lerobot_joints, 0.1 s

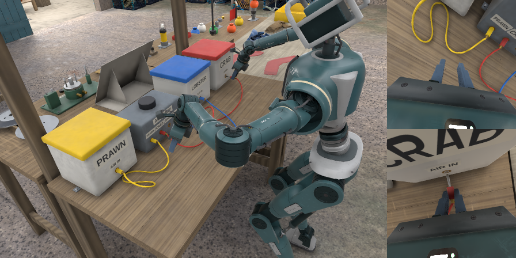R joints 99 63 -115 90 -100 51 -148, 561 -397 56, 42 -1 -91, -1 -100 1, 14. L joints 119 76 -122 117 -105 72 -118, 454 374 130, 36 11 -93, 31 -95 1, 30. Torso joints 363. Base. Camera -100 1033 816, 46 -67 -58, -85 -52 -7
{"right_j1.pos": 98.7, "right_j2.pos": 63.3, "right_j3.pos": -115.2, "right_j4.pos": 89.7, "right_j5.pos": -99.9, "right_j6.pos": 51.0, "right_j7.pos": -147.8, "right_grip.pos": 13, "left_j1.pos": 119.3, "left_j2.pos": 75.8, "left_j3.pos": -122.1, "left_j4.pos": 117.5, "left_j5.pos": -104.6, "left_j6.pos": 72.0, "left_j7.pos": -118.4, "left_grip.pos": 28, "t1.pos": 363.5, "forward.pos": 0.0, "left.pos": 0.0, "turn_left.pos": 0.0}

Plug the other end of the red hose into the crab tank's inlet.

{"right_j1.pos": 98.2, "right_j2.pos": 61.9, "right_j3.pos": -114.8, "right_j4.pos": 87.6, "right_j5.pos": -99.0, "right_j6.pos": 50.8, "right_j7.pos": -148.7, "right_grip.pos": 0, "left_j1.pos": 119.3, "left_j2.pos": 75.8, "left_j3.pos": -122.1, "left_j4.pos": 117.4, "left_j5.pos": -104.6, "left_j6.pos": 72.0, "left_j7.pos": -118.4, "left_grip.pos": 28, "t1.pos": 363.5, "forward.pos": 0.0, "left.pos": 0.0, "turn_left.pos": 0.0}
